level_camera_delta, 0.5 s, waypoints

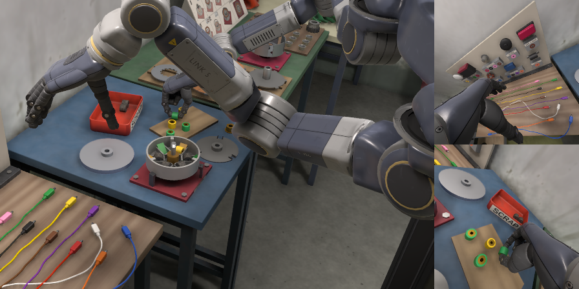R -44 773 1215, 0 100 0, -99 0 15, 5, tips 15 33 124, 16 61 125, 6 44 72, -9 40 64, -21 39 58. L -184 466 692, 0 100 0, 100 0 -8, 96, tips 15 12 123, 21 -106 124, 4 -106 125, -13 -107 122, -28 -104 102. Base. Camera 803, 6 58 81, 100 -9 0

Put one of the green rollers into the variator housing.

R500492499500500500495t501510497i502490497m500500495r500500495l501501496 L500500500500500500500 B500500500
